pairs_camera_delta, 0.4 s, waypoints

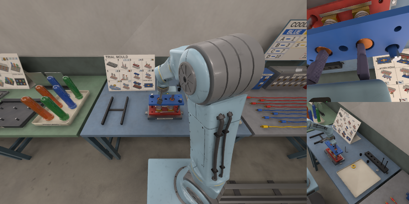R 53 -27 647, 1 57 82, -100 1 0, 60. Base. Head 0 47. Camera 617, 0 -68 -73

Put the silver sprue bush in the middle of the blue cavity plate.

position x=-2 y=-30 z=-33 | base forward=+0 left=+0 turn_left=+0.0 | head pan=-0.1 tilt=+0.0
